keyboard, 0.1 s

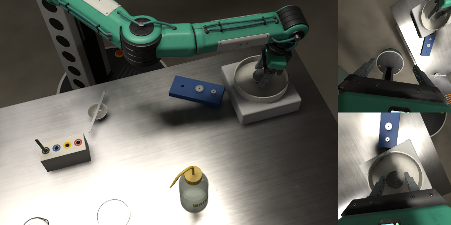R 200 1002 785, -26 97 0, 3 0 100, 56. L 82 781 1043, 0 100 0, -42 0 -91, 110. Camera 1097, -5 83 55, 100 6 0

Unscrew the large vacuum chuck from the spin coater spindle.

R> d1 r1 w1 e13
